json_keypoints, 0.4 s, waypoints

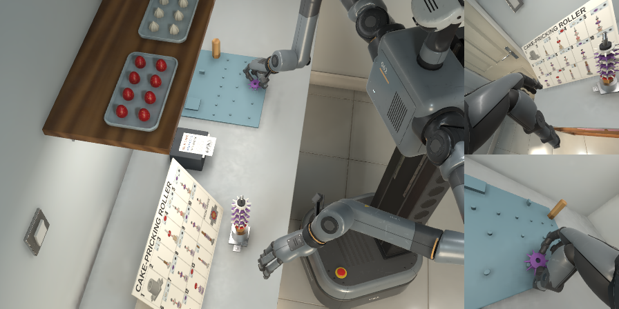R 346 -493 821, 2 0 -100, 41 -91 1, 15, tips 17 24 108, 26 66 109, 6 44 68, -13 40 61. L 530 300 1049, 1 0 -100, -100 0 -1, 96, tips 17 13 122, 29 -106 123, 6 -107 125, -18 -107 121. Base. Camera 841 835 2437, -16 -53 -83, -96 28 1
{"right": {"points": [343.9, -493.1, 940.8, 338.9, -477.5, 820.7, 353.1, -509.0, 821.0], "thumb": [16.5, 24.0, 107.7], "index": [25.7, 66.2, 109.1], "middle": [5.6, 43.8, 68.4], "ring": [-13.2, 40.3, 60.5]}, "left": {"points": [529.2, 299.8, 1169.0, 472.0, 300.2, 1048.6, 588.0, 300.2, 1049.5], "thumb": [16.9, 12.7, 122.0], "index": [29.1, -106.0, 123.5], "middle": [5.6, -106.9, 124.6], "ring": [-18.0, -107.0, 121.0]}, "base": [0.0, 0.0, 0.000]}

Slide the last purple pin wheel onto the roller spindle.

{"right": {"points": [366.5, -467.4, 993.2, 361.7, -453.8, 873.1, 375.6, -481.3, 873.4], "thumb": [17.3, 26.6, 106.6], "index": [25.7, 63.2, 108.1], "middle": [5.6, 43.9, 68.0], "ring": [-13.2, 41.3, 59.9]}, "left": {"points": [528.9, 300.1, 1169.2, 471.9, 300.5, 1048.8, 587.9, 300.5, 1049.7]}}
